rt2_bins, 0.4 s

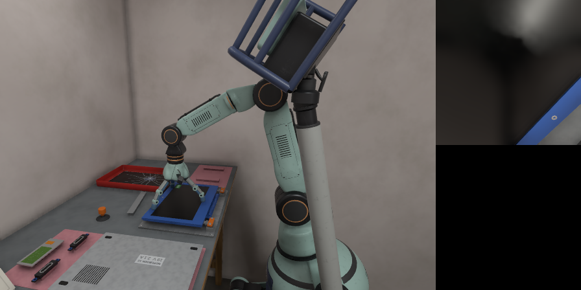R 404 -8 8, 0 0 -100, 100 -1 0, 142, tips 0 -101 134, 87 50 134, -87 50 135. Base. Camera 123 760 435, 16 -95 -26, -99 -17 2

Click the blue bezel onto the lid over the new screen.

0 125 128 146 128 128 128 0 128 132 130 123 125 130 134 125 130 128 128 128
